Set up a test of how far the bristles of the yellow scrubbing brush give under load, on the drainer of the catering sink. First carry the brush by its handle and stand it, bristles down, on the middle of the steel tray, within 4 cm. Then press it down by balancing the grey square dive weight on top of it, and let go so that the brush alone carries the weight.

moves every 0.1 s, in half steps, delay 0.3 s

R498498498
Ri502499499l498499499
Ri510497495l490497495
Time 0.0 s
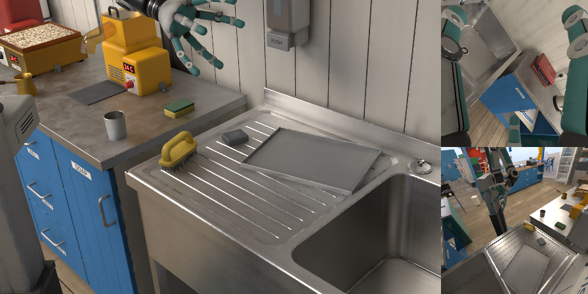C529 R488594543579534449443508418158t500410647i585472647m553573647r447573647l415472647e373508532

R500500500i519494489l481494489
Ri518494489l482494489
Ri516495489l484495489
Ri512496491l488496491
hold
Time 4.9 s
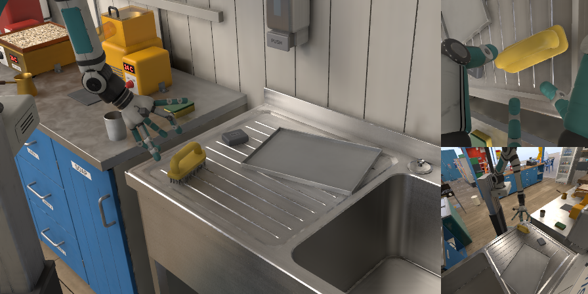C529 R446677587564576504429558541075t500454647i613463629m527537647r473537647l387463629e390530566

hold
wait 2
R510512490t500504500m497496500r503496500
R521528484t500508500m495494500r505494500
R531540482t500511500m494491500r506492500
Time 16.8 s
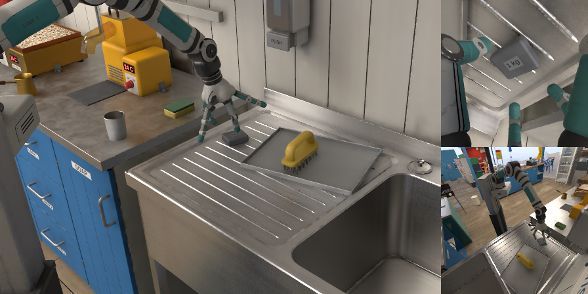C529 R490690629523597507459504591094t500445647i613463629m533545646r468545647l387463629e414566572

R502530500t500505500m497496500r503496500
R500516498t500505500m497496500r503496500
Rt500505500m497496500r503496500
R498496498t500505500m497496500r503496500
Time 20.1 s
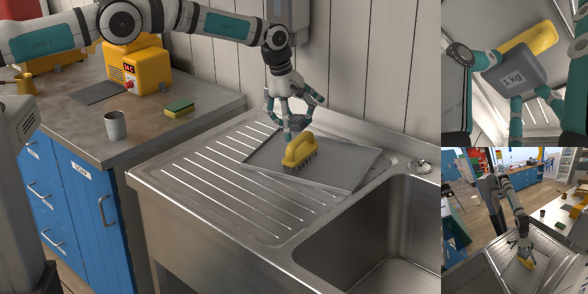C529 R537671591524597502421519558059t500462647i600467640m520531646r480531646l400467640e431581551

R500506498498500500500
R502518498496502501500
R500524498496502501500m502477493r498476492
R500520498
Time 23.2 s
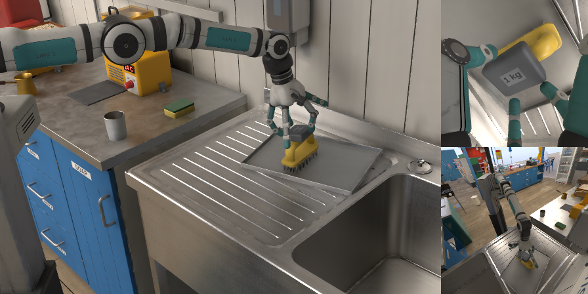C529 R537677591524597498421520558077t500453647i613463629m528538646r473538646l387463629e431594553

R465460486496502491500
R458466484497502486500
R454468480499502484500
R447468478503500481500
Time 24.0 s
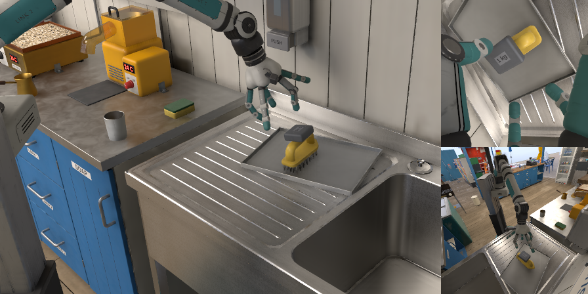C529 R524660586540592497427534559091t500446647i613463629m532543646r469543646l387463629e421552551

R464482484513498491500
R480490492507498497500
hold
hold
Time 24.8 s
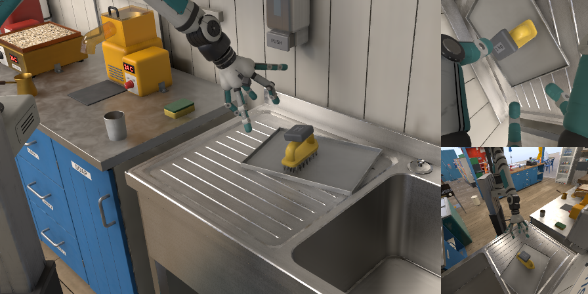C529 R512653581552585510430536561091t500446647i613463629m532543646r469543646l387463629e409532543

hold
hold
hold
hold
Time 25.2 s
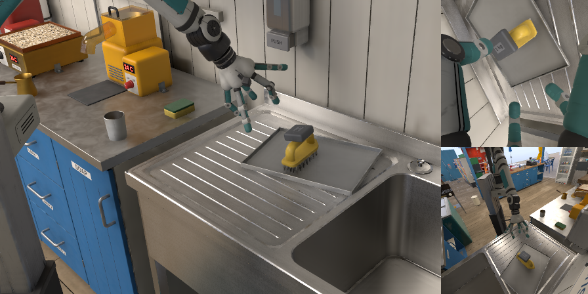C529 R512653581552585510430536561091t500446647i613463629m532543646r469543646l387463629e409532543

hold
hold
hold
hold
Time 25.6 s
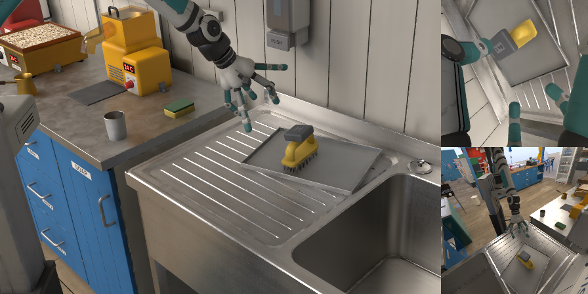C529 R512653581552585510430536561091t500446647i613463629m532544646r469543646l387463629e409532543

done
